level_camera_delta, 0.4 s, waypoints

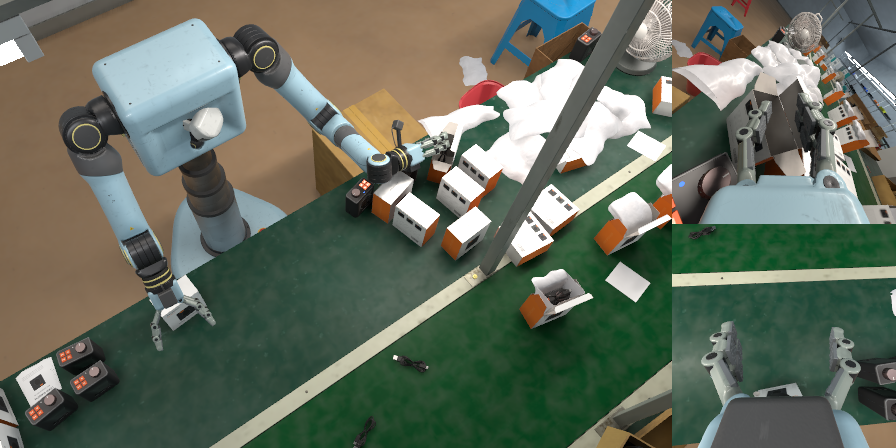R -359 1292 413, 31 74 -60, -85 -7 -53, 104. L 294 1339 1016, 81 17 56, 52 -65 -55, 33. Camera 1489, -1 88 48, 100 1 0

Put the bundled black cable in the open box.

R500500500500500500500 L438457477500500500544
